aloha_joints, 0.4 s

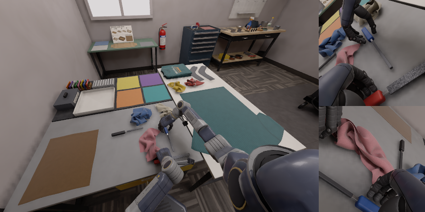R joints 31 44 -48 49 68 -82 -92, 528 -185 776, 0 0 -100, 0 100 0, 32, tips 15 23 124, 21 70 125, 4 71 125, -12 70 122, -28 72 109. L joints -90 14 28 83 -39 -76 62, 330 -124 776, 0 0 -100, -100 3 0, 31, tips 15 -23 124, 21 -69 126, 4 -70 126, -12 -71 122, -28 -72 109. Torso joints 615. Base. Head -15 45. Camera 112 -23 1478, 68 -18 -71, -26 -97 0
[-1.567, 0.238, 0.496, 1.442, -0.678, -1.326, 1.088, 0.33, 0.015, -0.023, 0.124, 0.021, -0.069, 0.126, 0.004, -0.070, 0.126, -0.012, -0.071, 0.122, -0.028, -0.072, 0.109, 0.543, 0.761, -0.843, 0.850, 1.193, -1.423, -1.610, 0.34, 0.015, 0.023, 0.124, 0.021, 0.070, 0.125, 0.004, 0.071, 0.125, -0.012, 0.070, 0.122, -0.028, 0.072, 0.109, 0.615, 0.000, 0.000, 0.000, -0.263, 0.787]

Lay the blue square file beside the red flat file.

[-1.567, 0.239, 0.496, 1.443, -0.678, -1.327, 1.087, 0.04, 0.015, -0.033, 0.124, 0.021, -0.058, 0.125, 0.004, -0.061, 0.125, -0.012, -0.061, 0.122, -0.028, -0.059, 0.109, 0.544, 0.760, -0.845, 0.854, 1.191, -1.423, -1.607, 0.04, 0.015, 0.026, 0.124, 0.021, 0.062, 0.126, 0.004, 0.058, 0.125, -0.012, 0.059, 0.122, -0.028, 0.061, 0.109, 0.615, 0.000, 0.000, 0.000, -0.264, 0.788]
